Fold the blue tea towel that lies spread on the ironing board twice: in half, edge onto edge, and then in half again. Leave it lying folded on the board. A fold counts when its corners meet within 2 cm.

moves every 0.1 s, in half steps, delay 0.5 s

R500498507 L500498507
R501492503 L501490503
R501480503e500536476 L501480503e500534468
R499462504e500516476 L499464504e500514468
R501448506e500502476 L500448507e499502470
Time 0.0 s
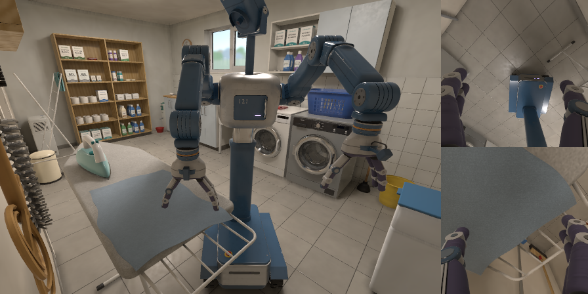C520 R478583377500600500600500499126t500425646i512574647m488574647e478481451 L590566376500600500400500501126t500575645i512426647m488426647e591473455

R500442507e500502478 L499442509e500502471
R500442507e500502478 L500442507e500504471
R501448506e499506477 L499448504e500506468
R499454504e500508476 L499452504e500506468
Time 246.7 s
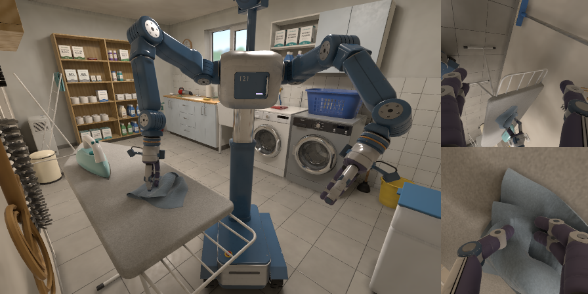C520 R436589412494596474493525596028t500491646i512536647m488535646e428460469 L565565358443579480456450425126t500575645i512426647m488426647e596475444

R500496514503496502500
R499478512509488504500
R502464508515482503500
R507466505518480502500
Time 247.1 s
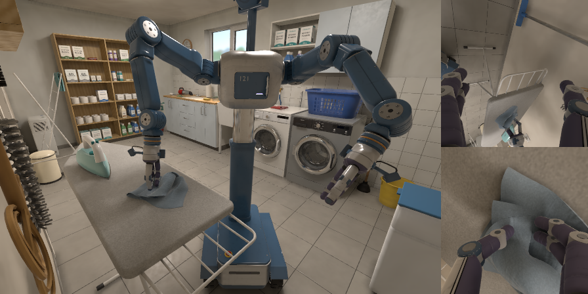C520 R436589413494596474493526596028t500491646i512536647m488535646e428460469 L566565358443579480456450425126t500575645i512426647m488426647e596475444

R508474498517480504500
R512484493517480504500
R512492489518480502500
R515494486516482501500
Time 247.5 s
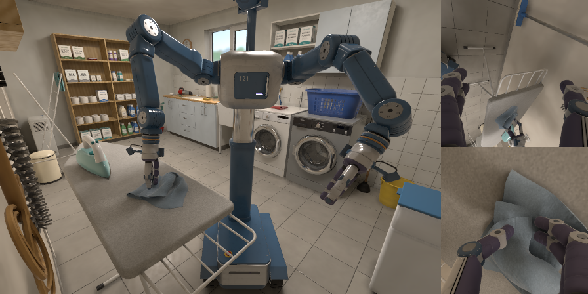C520 R436586412495598479487520597028t500491646i512536647m488536646e430458469 L565565358443579480456450425126t500575645i512426647m488426647e596475444

R512494489513484502500
R507494497
hold
hold
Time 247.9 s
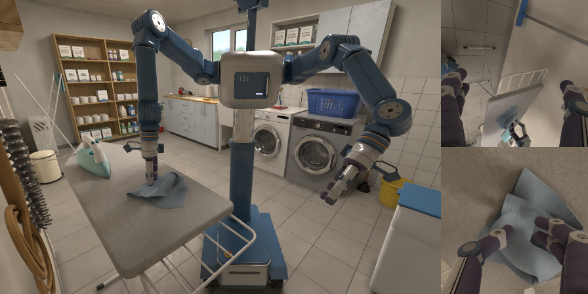C520 R439582408495599491473508596028t500491646i512536647m488536646e439456464 L566565358443579480456450425126t500575645i512426647m488426647e596475444

hold
hold
Ri500507500m500507500
Ri500513500m500513500
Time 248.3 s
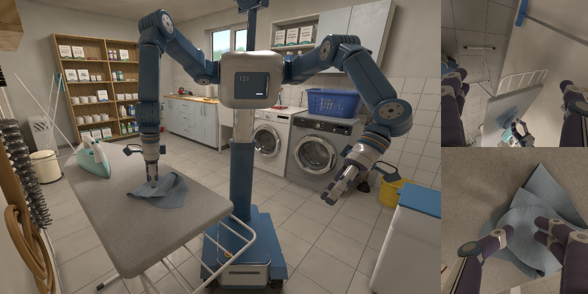C520 R441582405495600496466502594028t500491646i512536647m488536646e444456460 L566565358443579480456450425126t500575645i512426647m488426647e596475444

hold
Rm500508500
hold
hold
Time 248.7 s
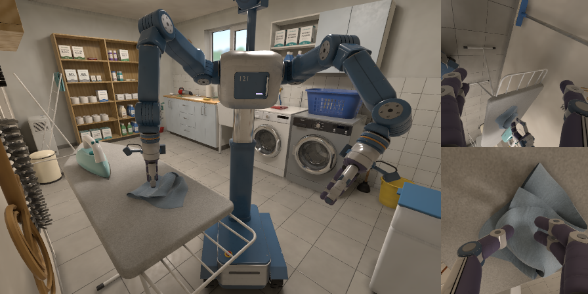C520 R441582406495600496466502594029t500491646i512537647m488537646e444456460 L565565358443579480456450425126t500575645i512426647m488426647e596475444

Ri500501500
hold
hold
R494512508502500501500
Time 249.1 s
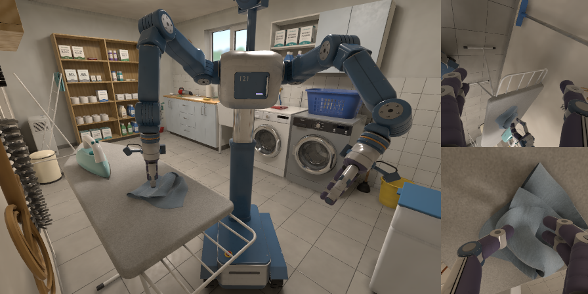C520 R441582406495600496466502594041t500491646i512549647m488549646e444456460 L566565358443579480456450425126t500575645i512426647m488426647e596475444

R494524508503500499500
R495530507
R495526507502502501500
R497522508502502501500
R496518509502500501500
R496516509
R497516508502500501500
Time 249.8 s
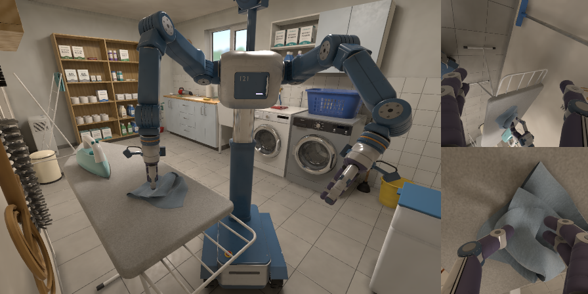C520 R441585406496600497466501594041t500491646i512549647m488549646e445459458 L566565358443579480456450425126t500575645i512426647m488426647e596475444

R495508507
hold
hold
hold
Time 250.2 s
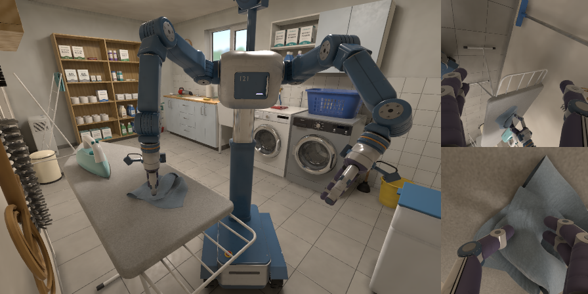C520 R441591406496600499466500594041t500491646i512549647m488549646e446463456 L566565358443579480456450425126t500575645i512426647m488426647e596475444

R494500508501502498500
R495502507501502496500
hold
hold
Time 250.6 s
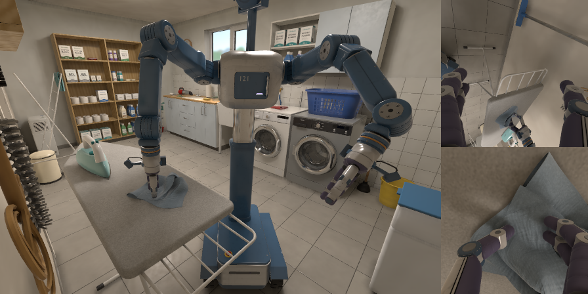C520 R441592406496600499466500594041t500491645i512549647m488549646e446464455 L566565358443579480456450425126t500575645i512426647m488426647e596475444

R496500509502500501500
hold
hold
Rt500505497i500490500m500490500
Ri500485501m500486501
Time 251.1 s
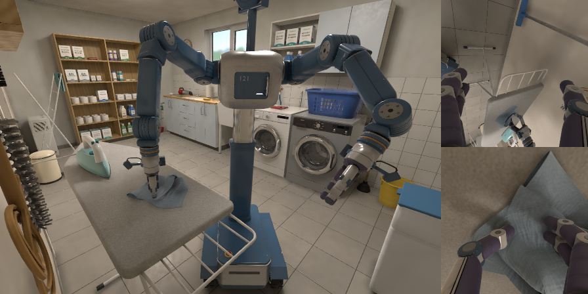C520 R441592405499600499467500594040t500492645i512549647m488549646e445465455 L566565358443579480456450425126t500575645i512426647m488426647e596475444

Rt500504498i500489502m500490502
Ri500490502m500491502
Ri500489501m500490502
Ri500488501m500488501
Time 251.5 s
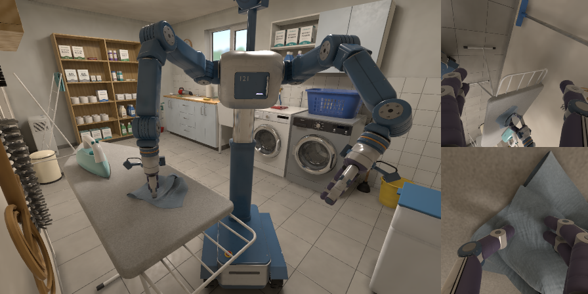C520 R441592405499600500466500594040t500492645i512549647m488549646e445465455 L566565358443579480456450425126t500575645i512426647m488426647e596475444

R496502502i500487500m500487500
Ri500487500m500486500
Ri500486499m500486500
Ri500486499m500487499
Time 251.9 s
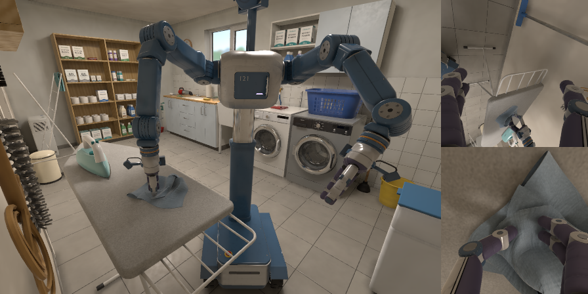C520 R441592406498600500466499594028t500496643i512540649m488541648e446465455 L566565358443579480456450425126t500575645i512426647m488426647e596475444

Ri500486499m500486499
Ri500486498m500486499
Ri500486498m500487499
Ri500486497m500486498
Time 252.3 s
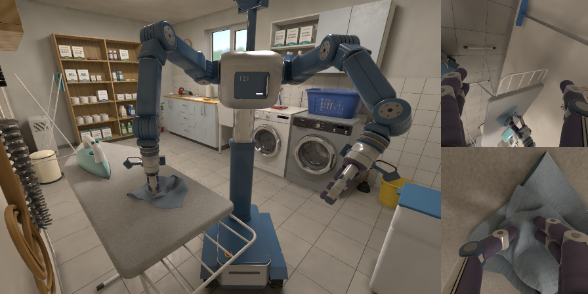C520 R441592406498600501466498594021t500496643i512532649m488535649e446465455 L566565358443579480456450425126t500575645i512426647m488426647e596475444

Ri500487497m500486498
Rm500486498
Rm500487498
Rm500487498
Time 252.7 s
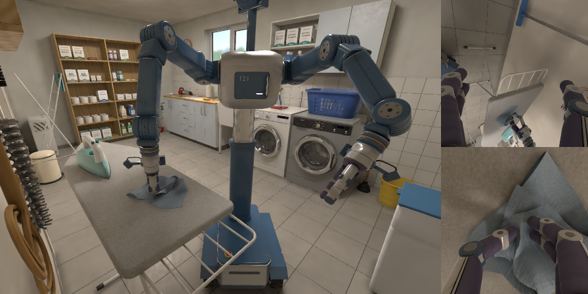C520 R441592406498600501466498594013t500496643i512524649m488528649e446465455 L566565358443579480456450425126t500575645i512426647m488426647e596475444

hold
hold
hold
hold
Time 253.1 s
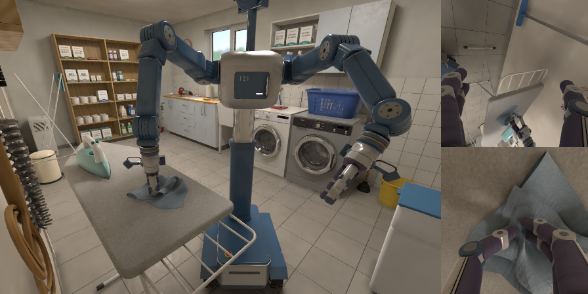C520 R441592406498600501466499594006t500495643i512514648m488522649e446465455 L566565358443579480456450425126t500575645i512426647m488426647e596475444

hold
hold
hold
hold
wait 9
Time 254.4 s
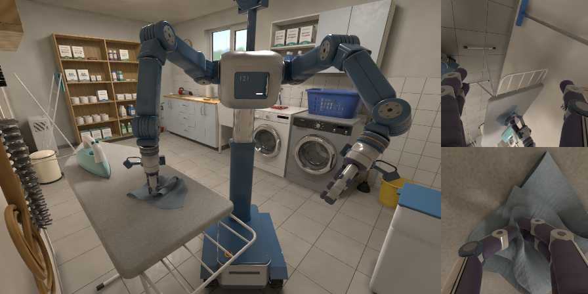C520 R441592406499600501466499594004t500495643i512512647m488520649e445465455 L566565358443579480456450425126t500575645i512426647m488426647e596475444

hold
hold
hold
hold
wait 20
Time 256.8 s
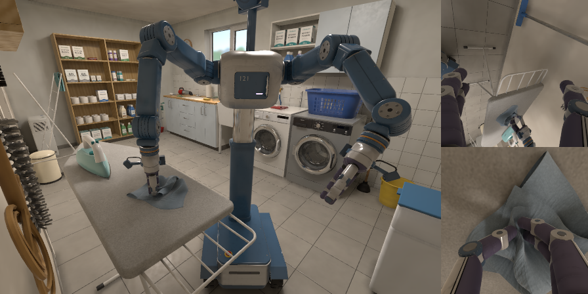C520 R441592406499600501466499594004t500495643i512512647m488520649e445465455 L566565358443579480456450425126t500575645i512426647m488426647e596475444

hold
hold
hold
hold
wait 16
